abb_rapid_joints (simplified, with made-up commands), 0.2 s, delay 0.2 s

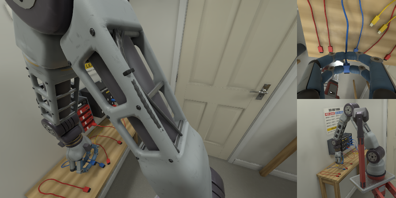R joints -25 24 126 -2 35 77, 656 168 914, -7 -6 -100, 64 -77 0, 0, tips 18 -8 130, 18 6 130, -18 14 129, -18 -14 130. Torso joints 419. Base. Camera 277 132 1414, 65 -56 -51, -65 -76 0
MoveAbsJ [-24.8,24.2,125.5,-2.4,35.1,77.2], v10, fine, tool0;
g_MoveTo 0.0;
Set_thumb [18.3,-7.8,130.3];
Set_index [18.4,5.6,130.3];
Set_middle [-18.4,13.7,129.5];
Set_ring [-18.4,-14.1,130.1];
Set_torso [418.9];
Set_base [0.0,0.0,0.0];

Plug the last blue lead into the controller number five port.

MoveAbsJ [-24.6,11.8,122.3,-4.6,52.6,65.2], v300, fine, tool0;
Set_thumb [18.3,9.2,117.3];
Set_index [18.4,-20.0,108.5];
Set_middle [-18.4,-11.3,111.8];
Set_ring [-18.4,11.7,111.0];
Set_base [0.0,0.1,0.0];
